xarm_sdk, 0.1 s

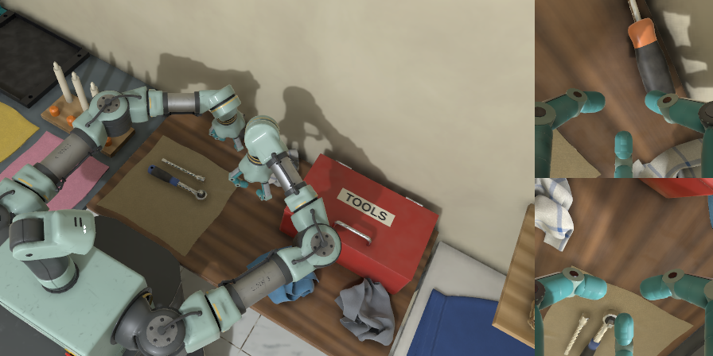R 510 -164 128, 0 0 -100, -100 1 0, 34, tips 0 -25 132, 21 12 132, -22 13 132. L 663 -2 53, 26 -1 -97, 97 -2 26, 43, tips 0 31 145, 24 -14 144, -25 -15 144. Base. Camera -85 -412 1232, 49 18 -85, 49 -87 10
right.set_servo_cartesian([509.7, -164.4, 128.2, -179.9, 0.0, -90.5])
right.set_gripper_position(204)
right.move_thumb(0.0, -25.4, 132.4)
right.move_index(21.3, 12.2, 132.4)
right.move_middle(-21.8, 12.8, 132.3)
left.set_servo_cartesian([663.2, -2.2, 53.4, 165.2, 0.2, 89.0])
left.set_gripper_position(257)
left.move_thumb(0.0, 30.9, 144.8)
left.move_index(24.4, -14.2, 144.4)
left.move_middle(-25.3, -14.8, 144.2)
base.move(0.0, 0.0, 0.0)

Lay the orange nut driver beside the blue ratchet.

right.set_servo_cartesian([509.8, -164.2, 128.3, -179.8, -0.1, -90.5])
right.set_gripper_position(207)
right.move_index(21.2, 12.0, 132.2)
right.move_middle(-21.9, 12.7, 132.4)
left.set_servo_cartesian([675.3, -3.7, 54.3, 161.0, 0.5, 85.9])
left.set_gripper_position(329)
left.move_thumb(0.0, 35.4, 147.2)
left.move_index(30.9, -17.6, 147.0)
left.move_middle(-30.6, -18.1, 146.8)
